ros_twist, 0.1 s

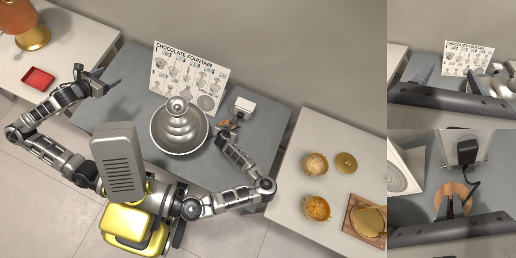R 520 -275 36, 67 -3 -74, -5 -100 0, 9. L 435 247 420, 85 -24 -47, -27 -96 0, 78. Base. Camera 4 -233 1263, 34 10 -93, 30 -95 1

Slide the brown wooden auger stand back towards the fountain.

right_twist: {linear: {x: 0.000, y: 0.000, z: 0.000}, angular: {x: 0.00, y: 0.00, z: 0.00}}
right_gripper: {position: 0.020}
left_twist: {linear: {x: 0.000, y: 0.000, z: 0.000}, angular: {x: 0.00, y: 0.00, z: 0.00}}
left_gripper: {position: 0.078}
cmd_vel: {linear: {x: 0.000, y: 0.000}, angular: {z: 0.00}}
